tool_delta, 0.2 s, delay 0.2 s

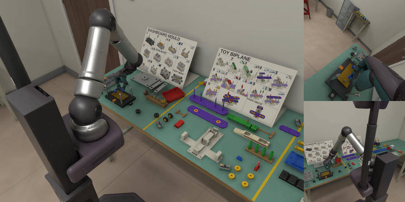R -245 838 1182, -3 100 1, -85 -3 52, 3, tips 16 33 124, 16 57 126, 7 45 63, -10 43 56, -22 41 50. Base. Camera 941, -5 63 78, 100 8 0

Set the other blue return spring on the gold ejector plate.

R500499528500500500497t501511497i502488496m500500500r500500500l500500500 B500500500
